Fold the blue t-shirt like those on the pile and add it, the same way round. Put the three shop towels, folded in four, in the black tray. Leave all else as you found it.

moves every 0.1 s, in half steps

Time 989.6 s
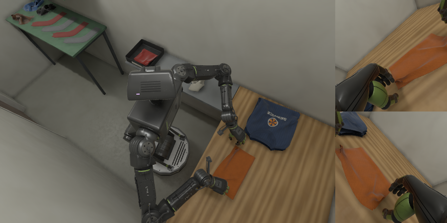C564 R562765259506600498596494472047t515516624i521578626m504579626r487579622l473581609e472718223 L598768321504600492426509566029t515475624i521431626m504431625r488431622l472429609e579712418

L512504482
L513508477503498500500
L513510477504496501500
L512510479
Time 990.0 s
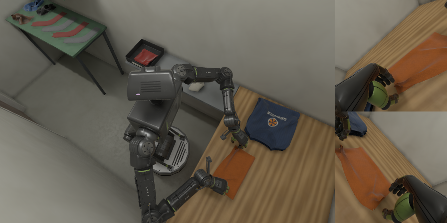C564 R562765259506600498596494472047t515516624i521578626m504579626r487579622l473581609e472718223 L601770316503600495424506565030t515476624i521431626m504430625r488430622l472429609e580713412

L512510482503498500500
L511512483503498500500
L511514483502496501500
L510516485502496501500
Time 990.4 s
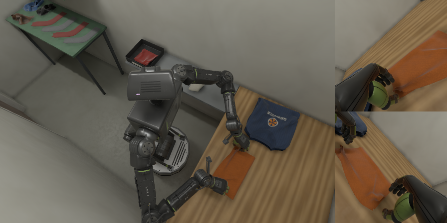C564 R562765259506600498596494472047t515516624i521578626m504579626r487579622l473581609e472718223 L604773312502600496423504563030t515476624i521431626m504430625r488430622l472429609e580715406

L509514486503498500500
L504516488504498501500
L505516491
L503518493502498501500
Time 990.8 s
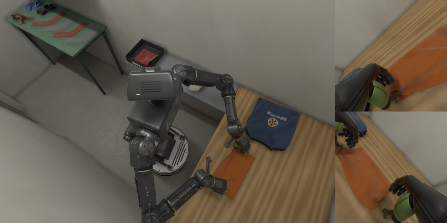C564 R562765259506600498596494472047t515516624i521578626m504579626r487579622l473581609e472718223 L605777309501600499422502562030t515476624i521431626m504430625r488430622l472429609e580716402

L503518493
L502520494
L501522496e499506489
L501522498
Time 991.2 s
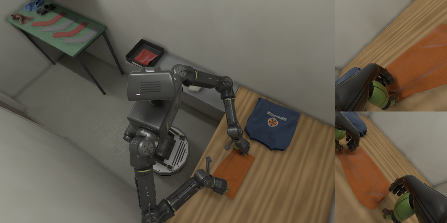C564 R562765259506600498596494472047t515516624i521578626m504579626r487579622l473581609e472719223 L606782308501600499421501562030t515476624i521431626m504430625r488430622l472429609e580718399

L500520497
L498518499
L498512499
L502504501
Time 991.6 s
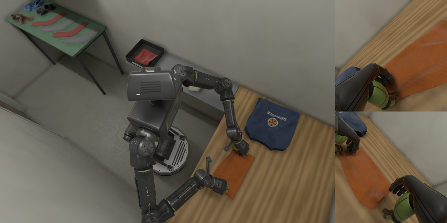C564 R562765259506600498596494472047t515516624i521578626m504579626r487579622l473581609e472719223 L606786307501600499421501562030t515476624i521431626m504430625r488430622l472429609e579720398

L500500503
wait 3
L499498502
L499500502
hold
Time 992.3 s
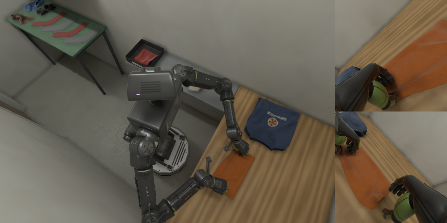C564 R562765259506600498596494472047t515516624i521578626m504579626r487579622l473581609e472719223 L606787307501600499421501562030t515476624i521431626m504430625r488430622l472429609e579720398

L499500502
L499500502
hold
L499500502
hold
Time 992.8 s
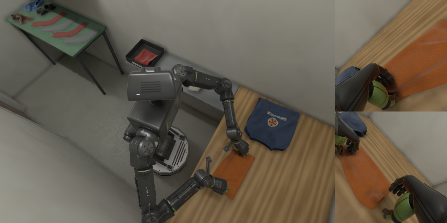C564 R562765259506600498596494472047t515516624i521578626m504579626r487579622l473581609e472719223 L606787307501600499421501562030t515476624i521431626m504430625r488430622l472429609e579721397

hold
hold
L497498503t500511500i500488500m500489500r500489500l500488500
L496498505t500518500i500482499m500484500r500487501l500482500
L495500506i500485499m500485500r500487500
